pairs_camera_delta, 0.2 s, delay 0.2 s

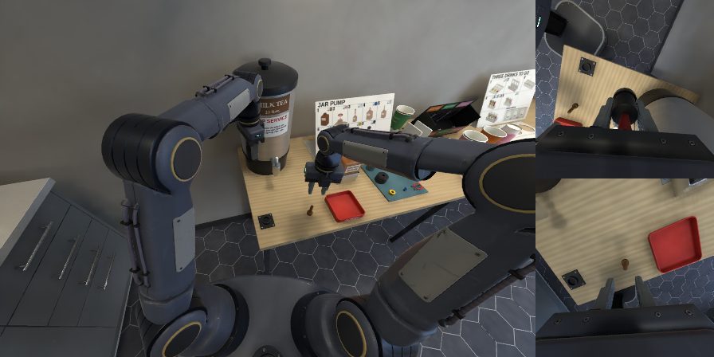R 175 43 636, 0 64 77, 100 4 -4, 35. L -57 -93 633, -1 65 76, -49 -67 56, 36. Base. Camera 672, 0 -64 -77

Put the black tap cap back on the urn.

R: position x=+3 y=+46 z=+51 rotation rx=-0.1 ry=+0.0 rz=+0.0 | L: position x=+84 y=-20 z=+25 rotation rx=+0.2 ry=+0.2 rz=-0.1 grip=-10 | base forward=+0 left=+0 turn_left=+0.0
